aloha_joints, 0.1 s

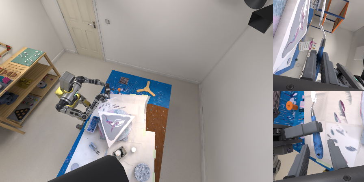R joints 74 0 -45 81 -110 100 38, 476 91 1045, 8 49 -87, 50 -77 -39, 36. L joints 22 35 -11 112 -90 48 58, 505 122 1024, 54 -84 -9, 12 -2 99, 10. Torso joints 367. Base. Camera 986 -613 2489, -9 55 -83, 96 27 7
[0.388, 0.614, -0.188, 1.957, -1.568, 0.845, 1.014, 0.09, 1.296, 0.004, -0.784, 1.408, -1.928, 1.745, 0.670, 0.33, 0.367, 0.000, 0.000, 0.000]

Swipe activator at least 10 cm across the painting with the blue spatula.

[0.390, 0.615, -0.189, 1.958, -1.569, 0.845, 1.017, 0.06, 1.367, 0.004, -0.886, 1.439, -1.967, 1.751, 0.705, 0.33, 0.366, 0.000, 0.000, 0.000]
